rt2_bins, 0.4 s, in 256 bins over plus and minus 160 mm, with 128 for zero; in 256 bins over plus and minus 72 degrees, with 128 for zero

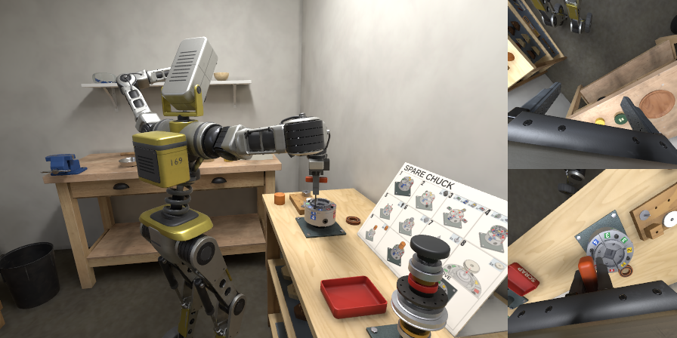R 266 -417 165, 1 -4 -100, 90 44 -1, 15. L 330 317 410, 0 0 -100, 0 100 0, 110. Base. Camera -552 -799 509, 74 60 -28, 62 -78 -3

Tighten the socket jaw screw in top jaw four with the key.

0 127 128 129 129 127 42 255 128 128 128 128 128 128 0 128 128 128
